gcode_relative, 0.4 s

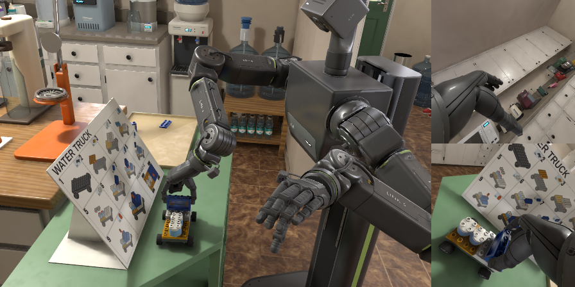R 492 90 87, 0 1 -100, 97 -25 -1, 40, tips 13 4 104, 13 75 105, 5 37 53, -8 36 47, -19 35 43. L 420 519 337, 66 56 -50, -38 -32 -87, 81, tips 13 10 103, 18 -89 104, 3 -90 105, -11 -90 102, -24 -88 86. Base. Camera 596 888 690, -21 -86 -47, -98 22 4

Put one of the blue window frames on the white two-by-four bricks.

T1 G91 G1 X-1.3 Y-0.4 Z-3.7 A0.0 B0.0 C0.0 S24.3
